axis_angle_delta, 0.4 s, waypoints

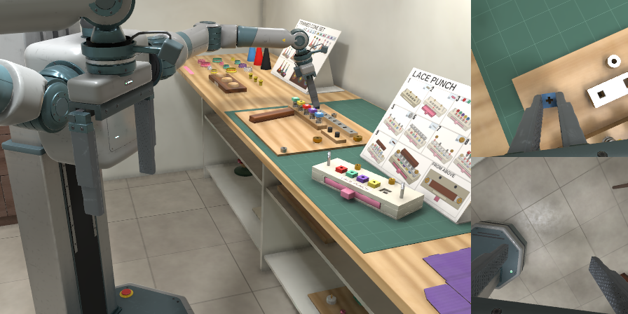R 400 -449 1073, 0 0 -100, 0 -100 0, 128. L 418 856 833, 29 12 -95, 38 -93 0, 22. Base. Camera 774 -987 1382, -32 86 -39, 94 35 0

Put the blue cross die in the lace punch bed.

right rotation: 0.65 -0.76 0.00 0.1
left position: 0.2 -0.3 1.3; rotation: 0.21 -0.98 -0.06 0.1; gripper: 0.0
base: 0.0 0.0 0.0
